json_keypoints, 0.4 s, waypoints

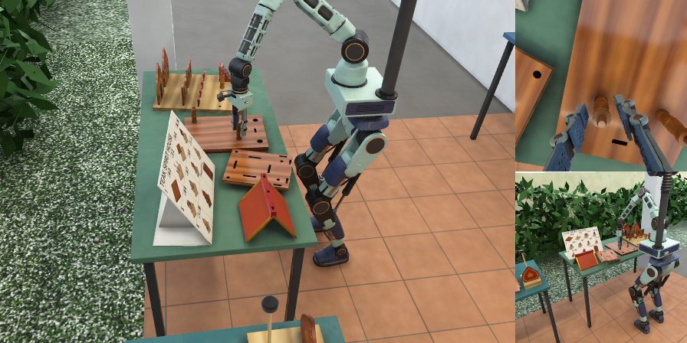R 493 39 815, 0 -1 -100, 47 -88 1, 45. Base. Camera 702 1646 1903, -14 -76 -63, -99 15 4
{"arm": {"points": [492.6, 40.9, 935.3, 477.5, 67.9, 815.0, 507.9, 11.0, 815.7]}, "base": [0.0, 0.0, 0.000]}

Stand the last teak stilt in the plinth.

{"arm": {"points": [493.1, 37.5, 983.0, 477.9, 64.5, 862.7, 508.3, 7.6, 863.4]}, "base": [0.0, 0.2, 0.000]}
